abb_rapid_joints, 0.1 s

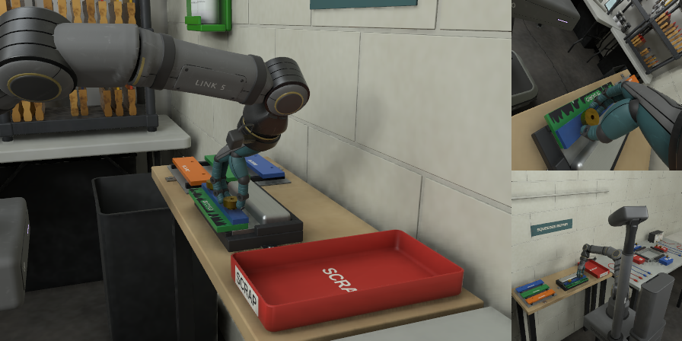R joints 52 61 61 70 -16 86 -107, 495 -65 63, 1 -1 -100, -31 95 -1, 29, tips 13 19 104, 20 60 105, 6 61 106. Torso joints 526. Base. Camera 245 -834 342, 34 90 -27, 94 -35 0
MoveAbsJ [51.8,60.7,61.5,70.0,-16.0,86.1,-107.5], vmax, fine, tool0;
g_MoveTo 28.7;
Set_thumb [12.8,19.2,104.5];
Set_index [20.4,60.2,105.2];
Set_middle [6.0,60.8,105.5];
Set_torso [526.2];
Set_base [0.0,0.0,0.0];

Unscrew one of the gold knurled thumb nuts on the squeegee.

MoveAbsJ [65.7,48.8,61.5,92.1,-5.4,56.5,-83.4], vmax, fine, tool0;
g_MoveTo 33.6;
Set_thumb [12.9,15.9,104.4];
Set_index [20.4,61.8,105.1];
Set_middle [6.0,61.7,105.7];
Set_base [-0.1,0.1,0.0];
